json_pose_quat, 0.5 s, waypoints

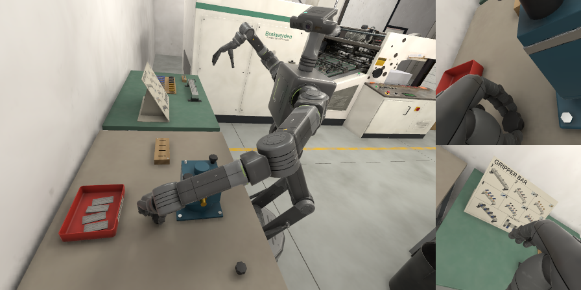R 332 -384 365, 0 0 -100, 100 0 0, 96, tips 15 -12 123, 21 106 124, 4 106 125, -13 107 122, -28 104 102. L 510 488 30, 0 0 -100, -66 75 0, 26, tips 15 -25 124, 24 -66 125, 6 -67 125, -10 -40 66, -21 -39 59. Base. Camera 373 945 641, -5 -84 -54, -99 -2 13
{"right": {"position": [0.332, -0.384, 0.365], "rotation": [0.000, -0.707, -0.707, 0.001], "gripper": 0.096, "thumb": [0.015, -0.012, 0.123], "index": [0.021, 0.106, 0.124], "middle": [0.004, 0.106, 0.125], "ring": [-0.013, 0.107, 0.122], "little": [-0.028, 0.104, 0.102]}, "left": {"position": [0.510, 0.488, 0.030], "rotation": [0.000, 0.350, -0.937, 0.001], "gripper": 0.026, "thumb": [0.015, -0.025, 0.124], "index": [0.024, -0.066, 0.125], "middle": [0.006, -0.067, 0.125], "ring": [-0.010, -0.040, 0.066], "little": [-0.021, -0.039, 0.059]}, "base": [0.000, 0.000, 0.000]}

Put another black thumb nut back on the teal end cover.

{"right": {"position": [0.332, -0.384, 0.366]}, "left": {"position": [0.510, 0.488, 0.055], "rotation": [0.000, 0.349, -0.937, 0.001], "gripper": 0.009, "thumb": [0.017, -0.048, 0.117], "index": [0.022, -0.054, 0.122], "middle": [0.006, -0.057, 0.121], "ring": [-0.010, -0.040, 0.060], "little": [-0.021, -0.040, 0.054]}}
